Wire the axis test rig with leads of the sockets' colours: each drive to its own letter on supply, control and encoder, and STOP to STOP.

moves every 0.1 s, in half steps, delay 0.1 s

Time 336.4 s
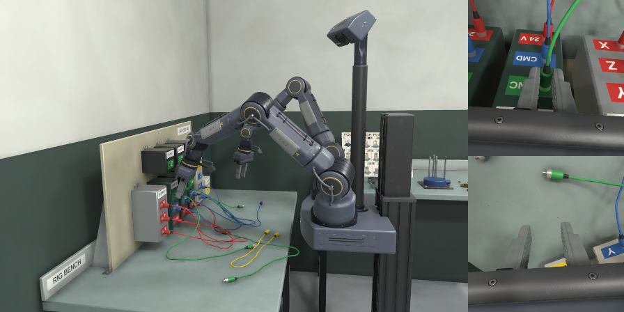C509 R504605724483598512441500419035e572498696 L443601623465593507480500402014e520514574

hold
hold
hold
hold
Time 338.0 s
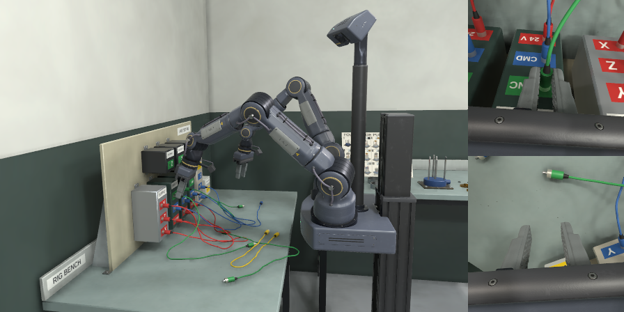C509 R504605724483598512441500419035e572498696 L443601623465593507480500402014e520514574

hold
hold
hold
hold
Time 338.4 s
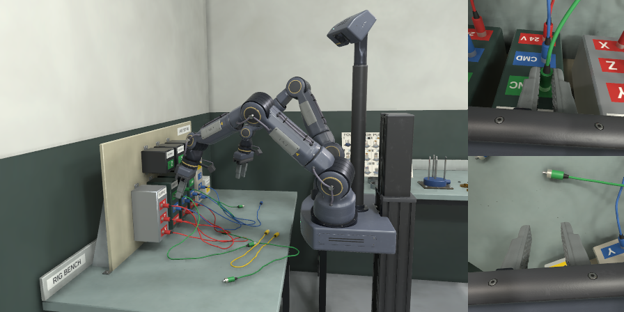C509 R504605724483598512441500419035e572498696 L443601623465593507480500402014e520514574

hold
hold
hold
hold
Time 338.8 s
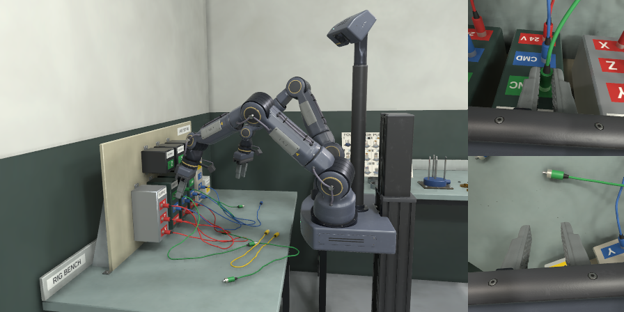C509 R504605724483598512441500419035e572498696 L443601623465593507480500402014e520514574

hold
hold
hold
hold
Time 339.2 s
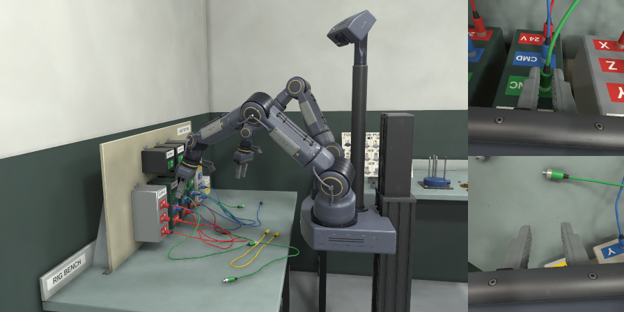C509 R504605724483598512441500419035e572498696 L443601623465593507480500402014e520514574

hold
hold
hold
hold
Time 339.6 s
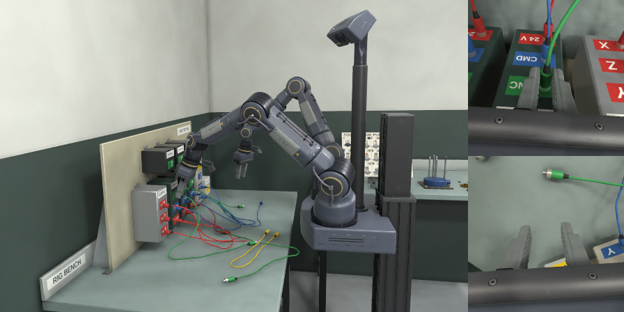C509 R504605724483598512441500419035e572498696 L443601623465593507480500402014e520514574

hold
hold
hold
hold
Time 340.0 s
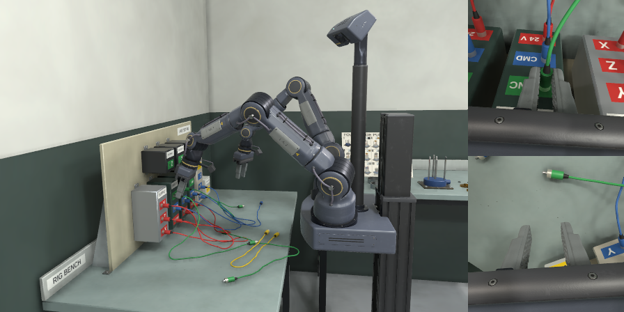C509 R504605724483598512441500419035e572498696 L443601623465593507480500402014e520514574

hold
hold
hold
hold
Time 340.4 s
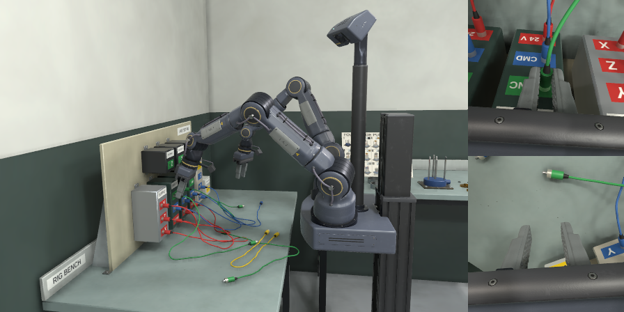C509 R504605724483598512441500419035e572498696 L443601623465593507480500402014e520514574

L504496499500500500520
hold
hold
hold
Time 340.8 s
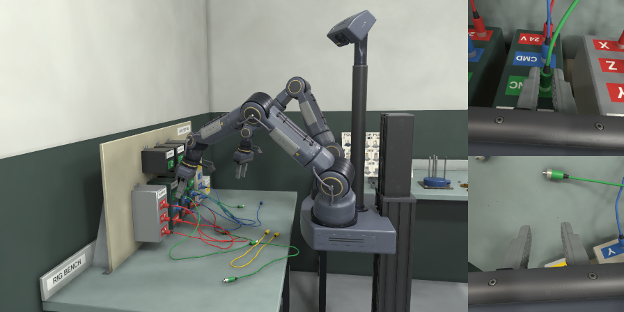C509 R504605724483598512441500419035e572498696 L443601623465593507480500402028e520514574

hold
L515482495500502500500
L537456493500508500500
L563434487500522500500
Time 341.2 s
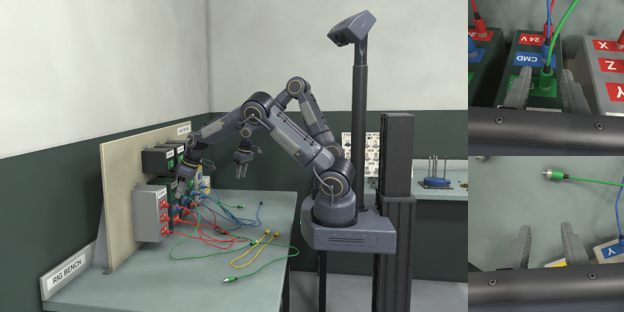C509 R504605724483598512441500419035e572498696 L444599623465593507480500402034e521513573

L581420477500540500500
L580432469500556500500
L572456463500572500500
L565478467500578500500
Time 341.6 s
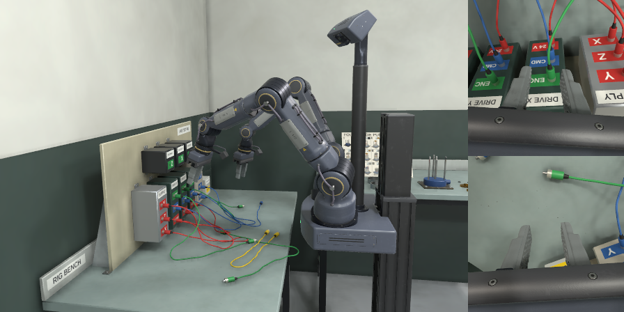C509 R504605724483598512441500419035e572498696 L461584618469593518449500414034e534502555

L565486473500580500500e519502427
L567498481499578498500e511510440
L569510485499580498500
L567526487500578500500
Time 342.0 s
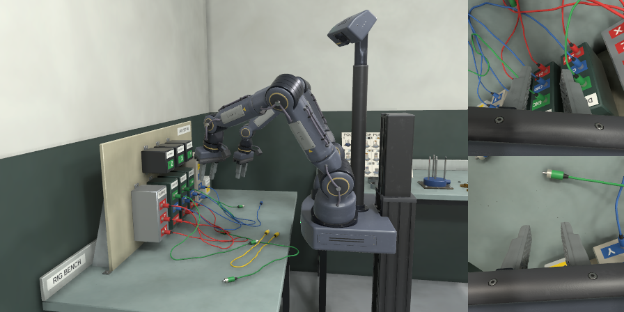C509 R504605724483598512441500419035e572498696 L475582613485593532410500457034e538503542

L569542487500578500500
L571562486500580500500
L573578486500580500500
L571590484500576500500
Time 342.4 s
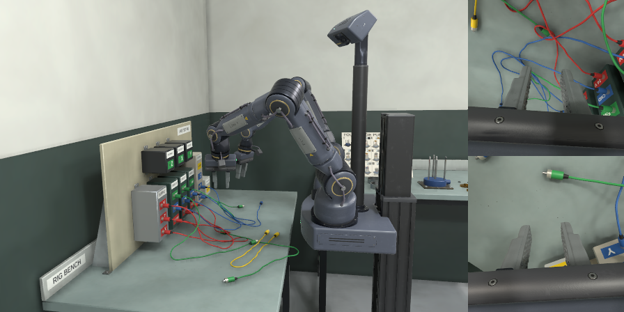C509 R504605724483598512441500419035e572498696 L490593610505593536401500515034e534508535

L568602483500576500500
L566608484500574500500
L561602487498570501500
L555586493498560501500
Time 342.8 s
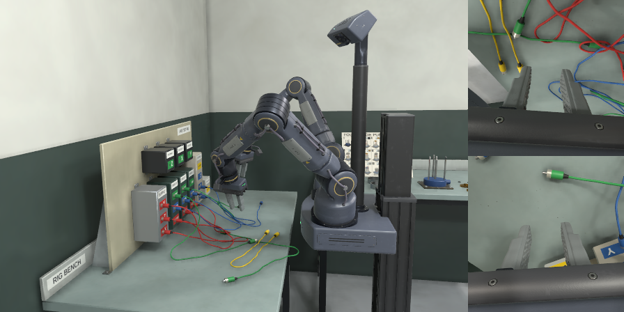C509 R504605724483598512441500419035e572498696 L504615607524593528424500565034e522520534

L546568500500546500500e455548512
L528540502501526502500e473532506
L511514501501510502500
L502500499500502500500
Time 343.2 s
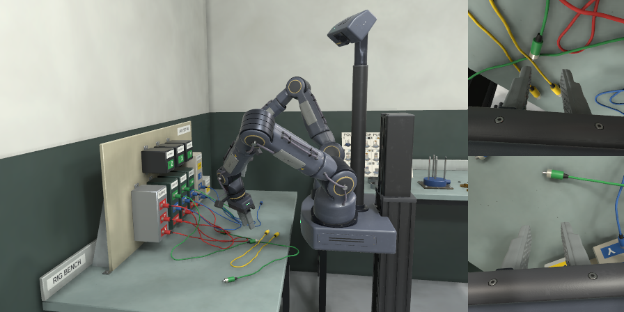C509 R504605724483598512441500419035e572498696 L512628607530593520446500584034e516527536

hold
L502498499
hold
hold
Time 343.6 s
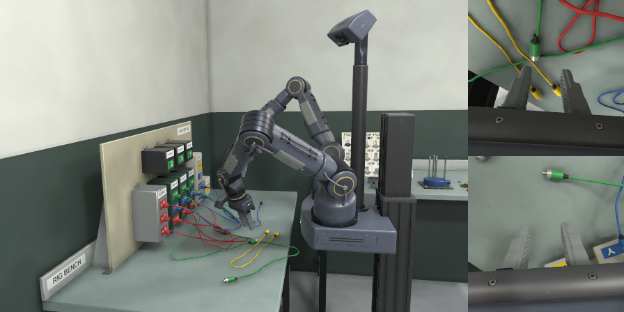C509 R504605724483598512441500419035e572498696 L512627607531593520446500584034e516527536

hold
hold
hold
hold
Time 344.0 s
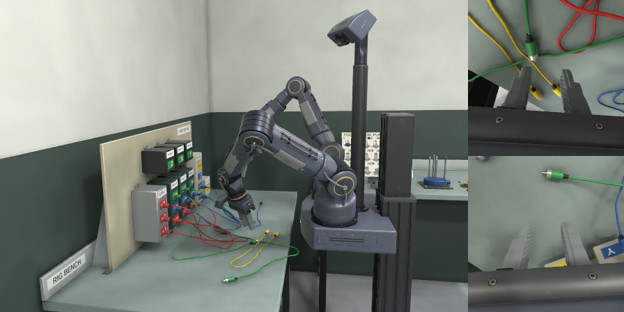C509 R504605724483598512441500419035e572498696 L512627607530593520446500584034e516527536

hold
hold
hold
hold
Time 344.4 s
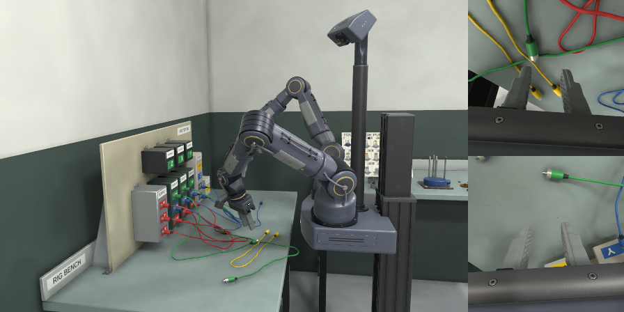C509 R504605724483598512441500419035e572498696 L512627607530593520446500584034e516527536

hold
hold
hold
hold
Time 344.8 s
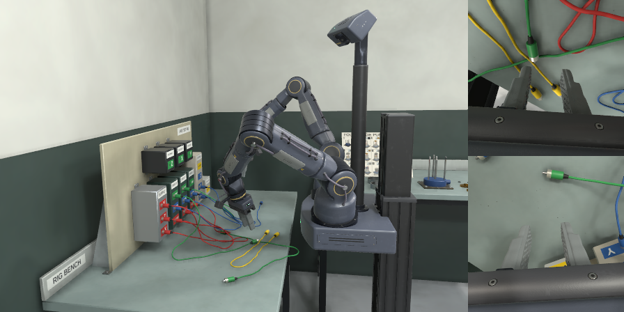C509 R504605724483598512441500419035e572498696 L512627607530593520446500584034e516527536

hold
hold
hold
hold
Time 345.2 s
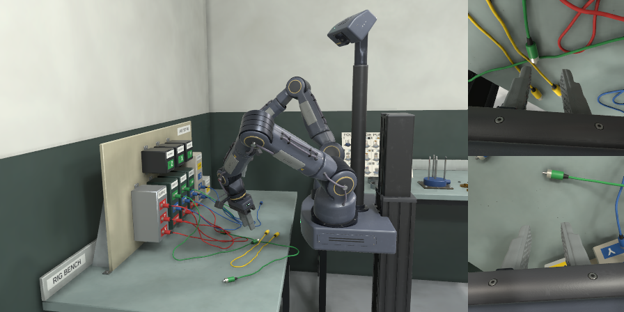C509 R504605724483598512441500419035e572498696 L512627607530593520446500584034e516527536

hold
L513500500500482500500
L525502500500462500500
L535504499500446500500
